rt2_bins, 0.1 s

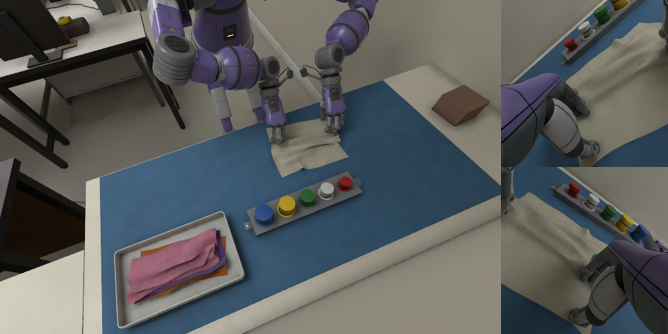R 447 26 15, 0 -1 -100, 99 -15 0, 48, tips 15 15 125, 21 75 126, 4 82 125, -13 68 121. L 480 200 16, 1 0 -100, -99 15 -1, 45, tips 15 -16 125, 21 -72 126, 4 -81 125, -12 -68 121. Base. Camera 955 -207 674, -53 12 -84, 35 93 -9

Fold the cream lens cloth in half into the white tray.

0 128 128 128 128 128 128 169 128 129 128 128 128 128 128 128 128 128 127 128 128 128 128 128 128 128 181 128 128 128 128 127 128 128 128 128 128 129 128 128 128 128
